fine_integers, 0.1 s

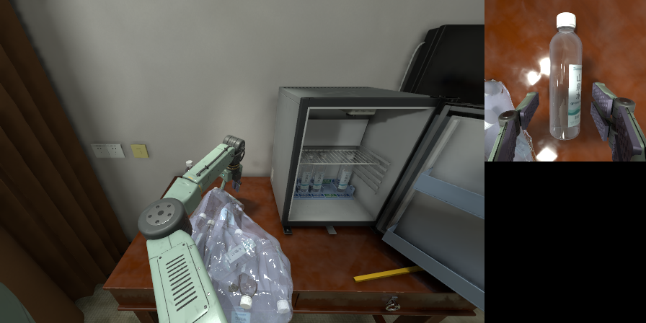R 750 413 93, 5 17 -98, 96 -30 0, 68. Base. Camera 235 45 593, 76 44 -48, 50 -87 0
75025,41271,9282,-24401,-18009,-2172,6811,0,0,0

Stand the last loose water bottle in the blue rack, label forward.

75112,41321,8582,-24385,-18007,-2191,6811,-3,-19,-2
